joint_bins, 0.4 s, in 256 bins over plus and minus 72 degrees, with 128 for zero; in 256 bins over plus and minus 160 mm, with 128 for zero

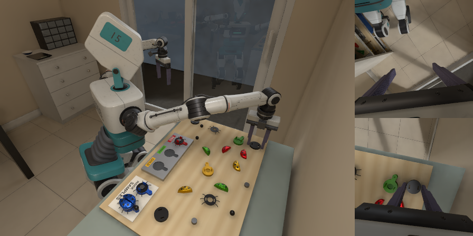R joints -47 135 23 43 -47 91 -48, 505 -566 27, 0 0 -100, 49 -87 0, 52. L joints 126 40 -99 93 -62 103 -126, 440 201 89, 0 0 -100, 0 100 0, 128. Torso joints 103. Base. Camera -180 -940 672, 44 68 -58, 84 -54 -1

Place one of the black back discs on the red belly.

129 129 128 126 128 130 127 77 128 128 128 128 128 128 128 255 128 128 128 128
